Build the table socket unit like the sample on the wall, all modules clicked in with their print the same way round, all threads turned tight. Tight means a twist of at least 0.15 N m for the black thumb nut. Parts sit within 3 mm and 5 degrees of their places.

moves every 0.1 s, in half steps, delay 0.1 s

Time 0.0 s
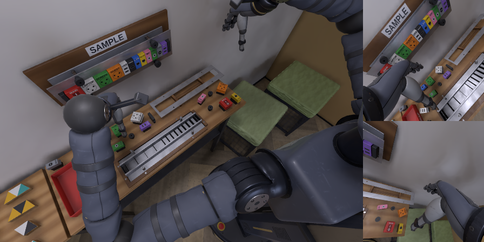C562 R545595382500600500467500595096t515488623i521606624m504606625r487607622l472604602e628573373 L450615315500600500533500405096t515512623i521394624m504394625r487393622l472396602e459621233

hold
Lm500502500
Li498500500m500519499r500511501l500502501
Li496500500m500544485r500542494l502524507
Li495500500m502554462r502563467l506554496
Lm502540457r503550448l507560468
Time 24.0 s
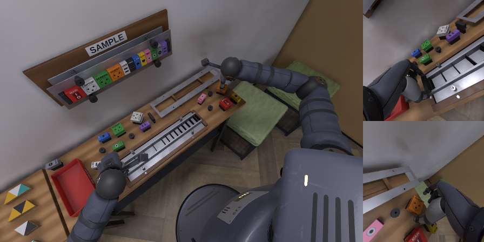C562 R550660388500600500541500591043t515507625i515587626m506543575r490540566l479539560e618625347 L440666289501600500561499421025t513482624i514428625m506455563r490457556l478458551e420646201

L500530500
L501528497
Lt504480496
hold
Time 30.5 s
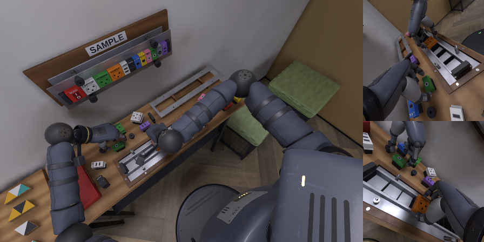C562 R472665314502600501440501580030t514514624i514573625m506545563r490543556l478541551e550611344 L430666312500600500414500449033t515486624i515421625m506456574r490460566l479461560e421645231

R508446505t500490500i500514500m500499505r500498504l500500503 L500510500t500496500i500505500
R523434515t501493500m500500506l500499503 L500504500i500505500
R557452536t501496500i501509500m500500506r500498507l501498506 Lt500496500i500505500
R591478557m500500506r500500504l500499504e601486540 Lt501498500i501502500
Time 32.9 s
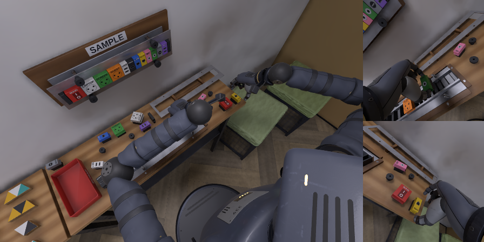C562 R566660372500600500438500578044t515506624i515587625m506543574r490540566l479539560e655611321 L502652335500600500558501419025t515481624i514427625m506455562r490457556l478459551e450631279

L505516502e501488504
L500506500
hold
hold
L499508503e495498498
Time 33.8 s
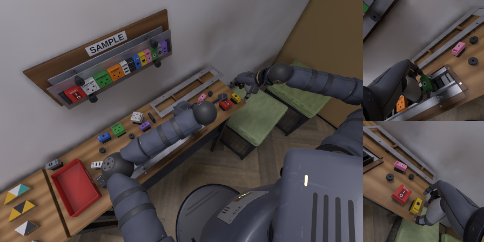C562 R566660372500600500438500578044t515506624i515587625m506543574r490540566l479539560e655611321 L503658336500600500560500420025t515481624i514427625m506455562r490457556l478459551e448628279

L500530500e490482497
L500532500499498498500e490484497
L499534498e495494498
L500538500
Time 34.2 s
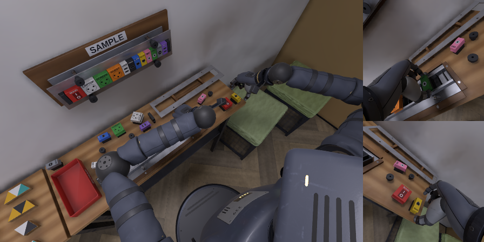C562 R566659372500600500438500578044t515506624i515587625m506543574r490540566l479539560e655611321 L503664337500600500560500420025t514481624i514427625m506455562r490457556l478459551e447624278

L499540498
L500536500
hold
hold
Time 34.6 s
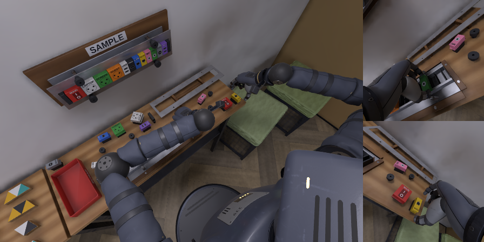C562 R566659371500600500438500578044t515506624i515587625m506543574r490540566l479539560e655611321 L503667337500600501561501420025t514481624i514428625m506455562r490457556l478459551e447625278

L499526498
hold
R499504503t500506500i500494500 L499522498t502486498i502513498
R498514505 L499510498t501496500i501504500
R498526507i500494500 L499500498t500501500i500499500
R498532505t500504500i500495500 L500498500t500502500i500498500
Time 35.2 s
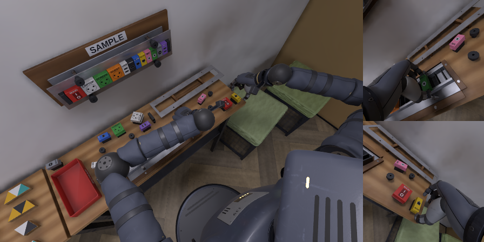C562 R566662372500600500438500578036t515511624i515581625m506543574r490540566l479539560e655611322 L503666337500600500560500420027t514483624i514426625m506455562r490457556l478459551e447625278

R498530501t500504500i500495500 L500496500500500500500t499503500i499497500
R500524500i500495500 L501484497t500504500i500496500m500500501e500472504
R500518500t501504500i500496500 L499466498t500511500i500489500m500501505r500501502l501502503e496444506
R500510500t501504500i500496500 L491446499t501511500i501490500m500502507r500502506l501502506e493424503
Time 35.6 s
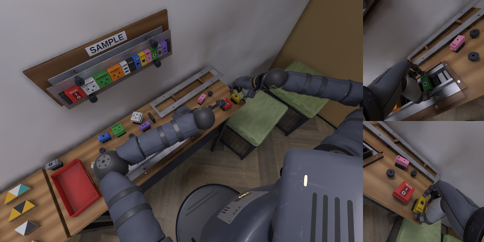C562 R565667373500600500438500578029t515515624i515575625m506543574r490540566l479539560e655612322 L503663336500600500560500420035t514488624i514420625m506456564r490457556l478459552e446620279

Rt500504500i500496500 L476438499t501506500m500501507r500501504l500501504e476434488
Rt500501500i500499500 L436454495m500500506r500503504l500500502e455462466
Rt500508499i501492499m500500499r500500499l500501499 L396478493500502500500m500499504r500502504l500500502e429488439
Rt501516498i502485497m500500497r500500497l501500497 L375494492m500500503e420498421
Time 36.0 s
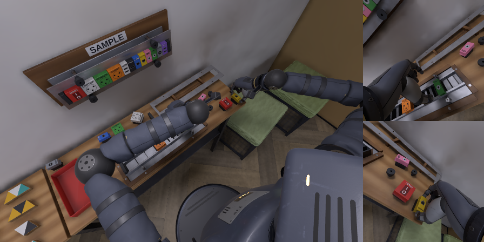C562 R566668373500600500438500578026t515517624i515574625m506543574r490540566l478539560e655612322 L491654336500600500560500420044t515494624i515413625m506457572r490461563l478460556e437611272

R499496498t501520496i502481495l501500497 L370498492500502500500m500500502e425500415
R502484499m500500497r500500497l501501497 L370500492500502500500r500499502l500500502
R502466499t501521496i502480495m500500497r500500497l501501497 L370500490500502500500
R499442498500498500500t502521496m500500497r500500497 L370500490500502500500
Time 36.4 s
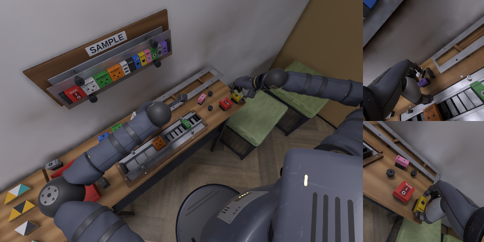C562 R566664372500600500438500578024t515518624i515572625m506543570r490540562l479540556e655611322 L463653334500600500559500419044t515494624i515413625m506457574r490460566l478461559e423611254

R492430497500492500500m500500497r500500497l500500498 L370500490500502500500
R475438486500468500500 L375500492501502502500
R455458472500444500500m500500497r500501497l500500498 L386502493501502502500
R441480465500428500500 L407514493
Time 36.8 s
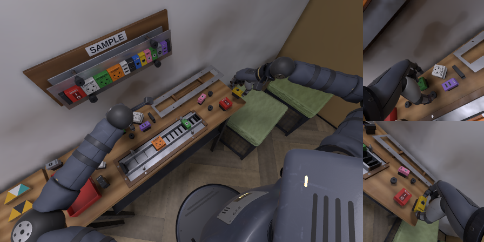C562 R561652369500600500422500563024t515518624i515572625m506543566r490540559l479540553e653610323 L437653332500600500557500418044t515494624i515413625m506457574r490460566l478461559e416613239

R436494462500422500500e466494539 L429524495e492508479
R436500462498418501500m500501498r500501499l500501499e456492543 L461530498
R436500462500418500500 L485526499
R437502460500420500500 L497516499
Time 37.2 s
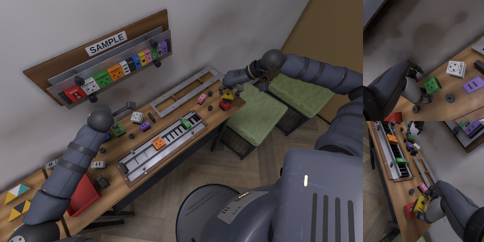C562 R547651361500600500400500509025t515518624i515572625m506544564r490541557l478541552e644609333 L427659332500600500557500418044t515494624i515413625m506457574r490460566l478461559e415615235

R437500460500420500500m500501499r499501499l500501499 L500506500
R436500461498418501500
R436500461499418503500
R436500462501420502500e403500548 Le499500498
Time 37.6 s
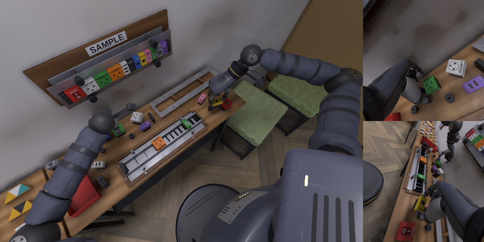C562 R533651353500600499412500452025t515518624i515572625m506545563r490542556l478542551e628611344 L427660332500600500557500418044t515494624i515413625m506457574r490460566l478461559e415615234

R436500462500420500500e392498544
R436498461500420500500e384500538
R435500459500420500500e379504530
R436500461501420502500e375502520
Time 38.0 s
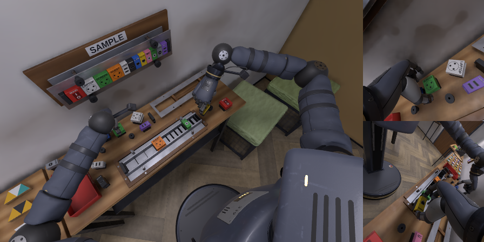C562 R520651345500600500454500411025t515518624i515572625m506545563r490542556l478542551e603611352 L427660332500600500557500418044t515494624i515413625m506457574r490460566l478461559e415615234

R438500462500420500500e371500509
R437498460500420500500e369498499
R436500461500420500500e372496485
R438500462503422501500e375492477
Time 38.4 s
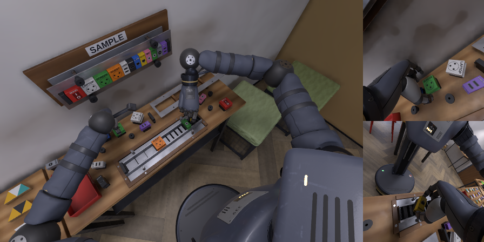C562 R506651336500600499512499401025t515518624i515572625m506545563r490542556l478542551e576610352 L427660332500600500557500418044t515494624i515413625m506457574r490460566l478461559e415615235

R443500464503428501500e388478470
R452500469500438500500e408462467
R461502476500452500500e426462469
R477512485500470500500e455480479
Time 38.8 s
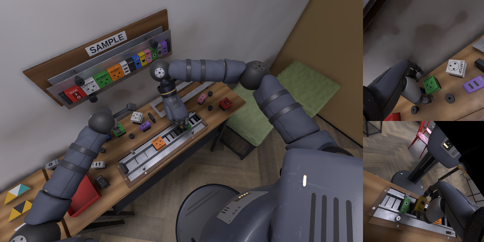C562 R495651330500600500555500416025t515518624i515572625m506545563r490542556l478542551e555604346 L427660332500600500557500418044t515494624i515413625m506457574r490460566l478461559e415615235

R489520494501484502500e479502491
R497514499501494502500
hold
hold
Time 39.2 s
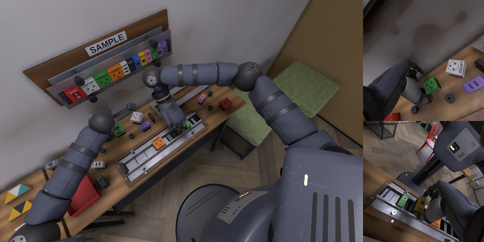C562 R494654329500600500561500421025t515518624i515572625m506545563r490542556l478542551e553605345 L427660332500600500557500418044t515494624i515413625m506457574r490460566l478461559e415615235

hold
R500508500t501521495r500501500
R501518502502498499500
R501526502
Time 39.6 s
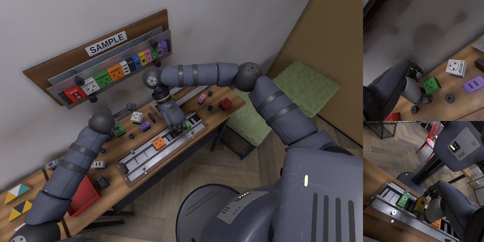C562 R494656329500600500561500421025t515519624i515573625m506545563r490543556l478542551e553606345 L427660332500600500557500418044t515494624i515413625m506457574r490460566l478461559e415615234

R500528500
R500530500
R500530500
R500532500
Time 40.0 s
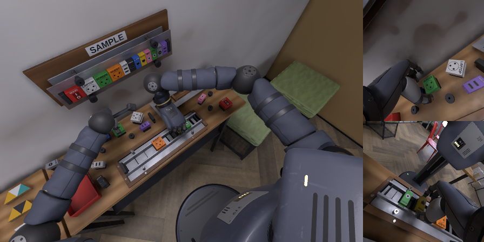C562 R494662329500600501561500421025t515519624i515573625m506545563r490543556l478542551e552609345 L427660332500600500557500418044t515494624i515413625m506457574r490460566l478461559e415615234

R500532500501502502500
R500536500e503512501
R501540502
R501536502
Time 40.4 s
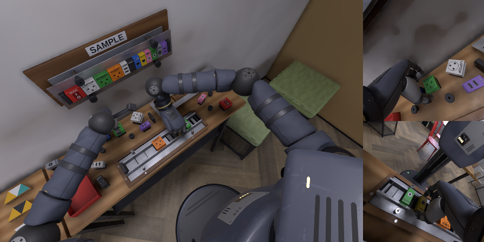C562 R494667329499600501561501421025t515518624i515572625m506545563r490543556l478542551e553611345 L427659331500600500557500418044t515494624i515413625m506457574r490460566l478461559e415615234

hold
hold
R499512503499500498500t501516498i502486498 L498512505t500495500i500506500
R499502503t501505500i501495500 L496524506
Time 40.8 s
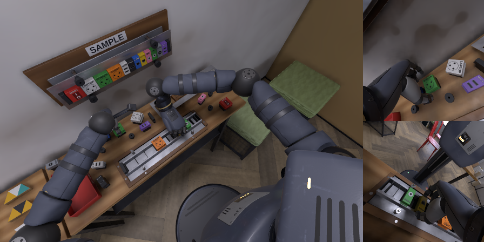C562 R494666329499600501561501421026t515518624i515572625m506545563r490543556l478542551e553611345 L427660332500600500557500418042t515493624i515415625m506457574r490460566l478461559e415616235

R499500503t500499500i500501500 L497532503t500495500i500506500
R500498500t500497500i500501500 L498530501t500495500i500505500
R500486500t500496500i500502500 L500524500i500505500
R503470501t500496500i500503500 L500518500t500496500i500505500
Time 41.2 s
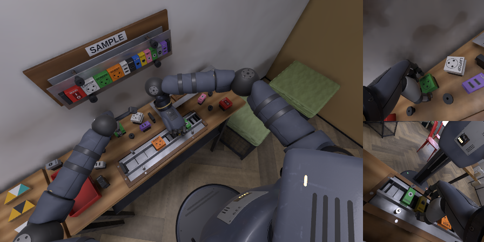C562 R494665329500600501561501421030t515515624i515575625m506545563r490543556l478542551e552611345 L426666332500600500557500418032t515487624i515422625m506457574r490460566l478461559e415619234

R505446502500504500500t500491500i500512500m500499505r500499502l500498504e512470504 L500510500t500496500i500504500
R516434507500512500500m500498507r500498506l500499503e525462510 Lt500496500i500504500
R544450524500536500500m500498508r500499504l501498505e568476527 Lt500496500i500504500
R573478540500560500500m500500506l501500503e612490540 Lt500498500i500502500
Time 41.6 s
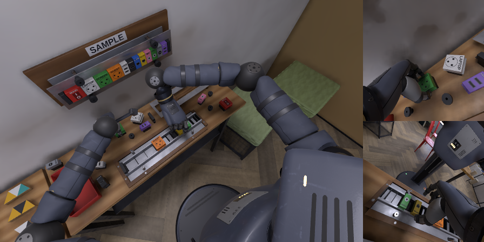C562 R498654331500600501551501414043t515507624i515586625m506543569r490541561l478540555e559605348 L426668332500600500557500418027t515484624i515426625m506457574r490460566l478461559e415619234

R586496557498574501500m500501504r500500502l500500503e641498538 L503500501t501490499i501509499m500500498r500500498l501500499
R584500568498578501500l500500502 L503498501t501483497i502517496m500500497r500500497l501500497
R570498582498580501500m500500502r500500502 L500486500t502480496i503519495m500500497
R556500596499578498500r500500502l501500501 L499470498t502479496i503520495m500500497r500500497l501500497
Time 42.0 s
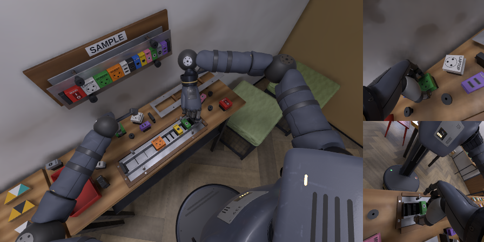C562 R515653345500600500497500400044t515506624i515587625m506544574r490541563l478540558e588605353 L426667332500600500557500418025t515482624i515428625m506457572r490460563l479460557e415619234

R544500608499574498500r500500502l501500501e572498498 L500448500m500500497r500500497
R534502609500568500500r500500502 L506432498m500500497l500500498
R523510594501556502500l500499501 L534436478m500500497r500500497l500500498
R517522571500542500500r500499501 L566450455500498500500e494472485
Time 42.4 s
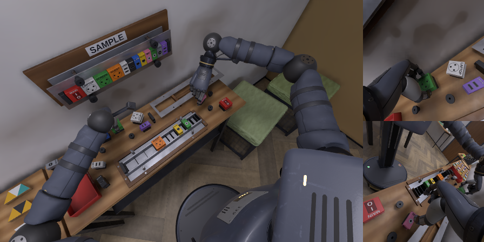C562 R523654367500600499450499414044t515506624i515587625m506544575r490541565l479539559e600606353 L429655330500600500557500418025t515482624i516428625m506457568r490460560l479460554e414614234

R509528539502524499500r500499501 L588472438m500500497r500499497l500499498
R503528514 L600490431500496500500
R501520502 L602500431m500500497l500499498
L598502437497498499500m500499498r499499499
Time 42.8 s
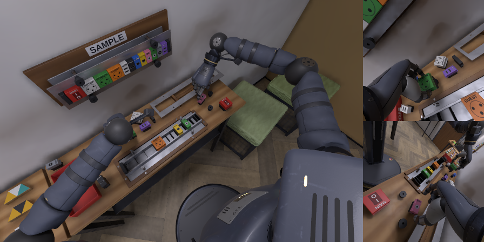C562 R524659373500600500440500420044t515506624i515587625m506544575r490540566l478539559e601609353 L449651317499600501559501419025t515482624i516428625m506457565r490459557l479459552e414612233

L584504446497498499500e507492523
L567506457
L542514471499498498500m500499499r500499499l500499499
L522520485
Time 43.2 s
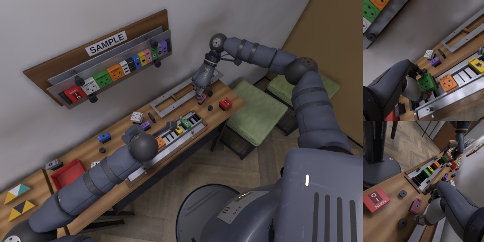C562 R524660373500600500441500420044t515506624i515587625m506544575r490540566l478539559e601608353 L463652307500600501560501420025t515482624i516428625m506455563r490458557l478459551e415612236

L507514495
hold
hold
hold
L498508501498498501500
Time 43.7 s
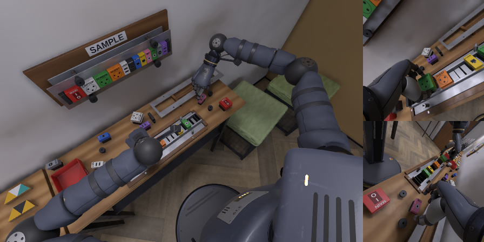C562 R524660373500600500441500419044t515506624i515587625m506544575r490540566l478539559e601608353 L464654307500600500560500420026t515482624i516428625m506455562r490458556l478458550e415613237

L497518499499496503500
L497526499
L500528500
L500530500
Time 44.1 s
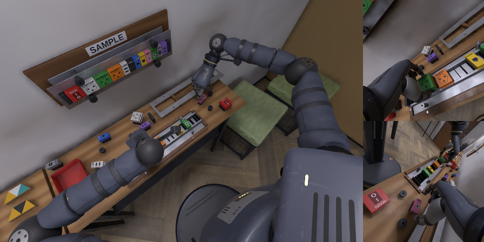C562 R524660373500600500441500419044t515506624i515587625m506544575r490540566l478539559e601608353 L464658307499600500562500421026t515482624i516428625m506455562r490458556l478458550e415615237

L500530500
L500532500
L500532500500498500500
L500532500
